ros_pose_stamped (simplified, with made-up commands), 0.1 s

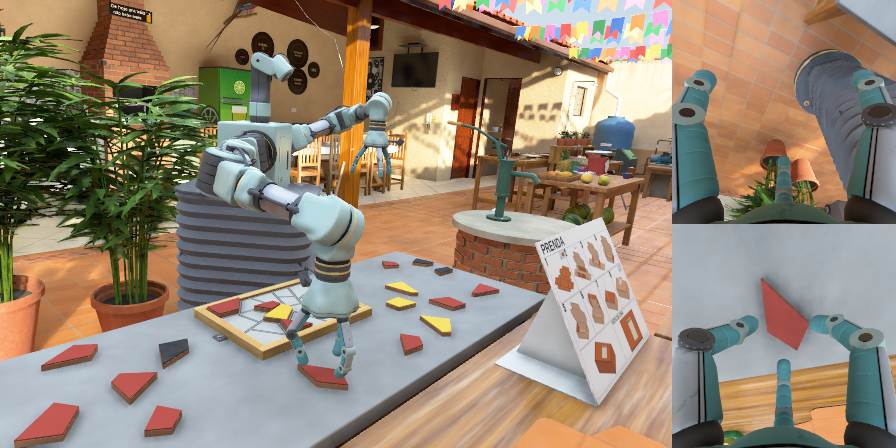R 324 -732 45, 0 1 -100, 99 13 0, 63, tips 0 -39 146, 34 20 147, -34 20 147. L 391 279 253, 0 0 -100, 26 -97 0, 142, tips 0 82 147, 71 -41 147, -71 -41 147. Base. Camera 370 -1457 454, -6 97 -23, 100 8 6
right_pose: {position: {x: 0.3237, y: -0.7324, z: 0.0453}, orientation: {x: -0.660, y: -0.751, z: -0.003, w: 0.002}}
right_gripper: {position: 0.0626}
right_thumb: {thumb_x: 0.0000, thumb_y: -0.0391, thumb_z: 0.1464}
right_index: {index_x: 0.0341, index_y: 0.0196, index_z: 0.1466}
right_middle: {middle_x: -0.0344, middle_y: 0.0196, middle_z: 0.1466}
left_pose: {position: {x: 0.3908, y: 0.2792, z: 0.2534}, orientation: {x: 0.991, y: 0.132, z: 0.000, w: 0.002}}
left_gripper: {position: 0.1421}
left_thumb: {thumb_x: 0.0000, thumb_y: 0.0820, thumb_z: 0.1466}
left_index: {index_x: 0.0711, index_y: -0.0410, index_z: 0.1465}
left_middle: {middle_x: -0.0711, middle_y: -0.0410, middle_z: 0.1465}
base: {forward: 0.0000, left: 0.0000, turn_left: 0.000}

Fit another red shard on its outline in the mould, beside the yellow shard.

right_pose: {position: {x: 0.3228, y: -0.7317, z: 0.0344}, orientation: {x: -0.658, y: -0.753, z: -0.001, w: 0.002}}
right_gripper: {position: 0.0630}
right_thumb: {thumb_x: 0.0000, thumb_y: -0.0392, thumb_z: 0.1463}
right_index: {index_x: 0.0347, index_y: 0.0193, index_z: 0.1465}
right_middle: {middle_x: -0.0345, middle_y: 0.0195, middle_z: 0.1465}
left_pose: {position: {x: 0.3906, y: 0.2791, z: 0.2533}, orientation: {x: 0.991, y: 0.132, z: 0.000, w: 0.003}}
